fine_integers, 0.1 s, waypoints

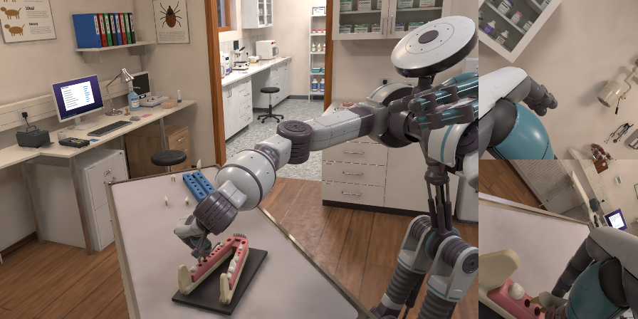R 823 81 110, -29 -38 -88, 64 -76 11, 3, tips 22 41 153, 24 72 155, 9 56 79. L 548 583 598, 91 -35 -22, -39 -91 -17, 119, tips 21 14 152, 30 -130 154, 6 -130 154. Base. Camera 939 1097 740, -22 -92 -33, -97 25 -5
82266,8083,10958,26510,9231,-6026,286,2209,4063,15273,2428,7203,15500,904,5574,7902,54834,58311,59843,22794,-6338,18889,11900,2138,1350,15194,2994,-12957,15361,580,-13008,15449,0,0,0

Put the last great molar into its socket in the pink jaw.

82244,8107,10399,26518,9300,-6037,47,2254,4993,15097,2601,6234,15109,903,5495,7971,54756,58358,59853,22864,-6289,18836,11900,2134,1348,15195,2994,-12955,15362,580,-13005,15449,27,-50,-2
